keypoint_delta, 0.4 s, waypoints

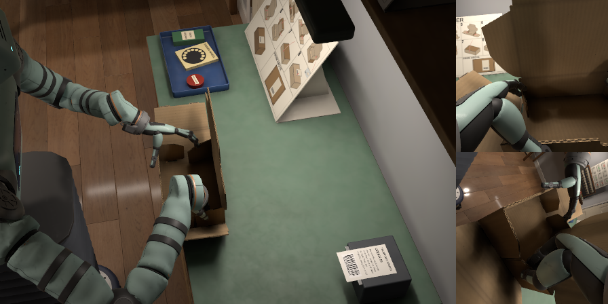R -70 1249 900, 33 94 -8, -16 14 98, 0, tips 12 30 103, 16 40 105, 3 40 104. L -148 1241 1074, 33 76 -55, -88 4 -48, 81, tips 13 25 95, 20 -104 94, 2 -105 95. Base. Camera 2095, -1 75 66, 100 1 0

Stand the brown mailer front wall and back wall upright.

R499500503500501500500501500t500499500i500501500m500501500 L501503499500499500500500500t500498501i497501501m501502501 B500500500
